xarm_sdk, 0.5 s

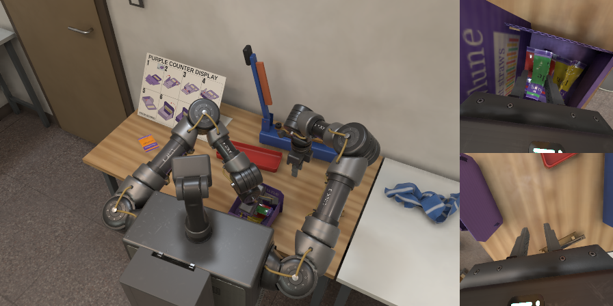R 560 -138 131, 0 0 -100, 99 -16 0, 31. L 416 -34 31, 37 -6 -93, -91 16 -37, 34. Base. Camera -423 -307 1244, 63 28 -72, 38 -92 -3
right.set_servo_cartesian([559.8, -138.2, 131.0, -180.0, -0.1, 80.8])
right.set_gripper_position(236)
left.set_servo_cartesian([416.5, -34.2, 31.4, -158.0, 0.2, -100.1])
left.set_gripper_position(261)
base.move(0.0, 0.0, 0.0)

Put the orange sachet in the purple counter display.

left.set_servo_cartesian([408.6, -8.0, 99.9, -158.0, 0.2, -100.6])
base.move(0.2, 0.0, 0.0)
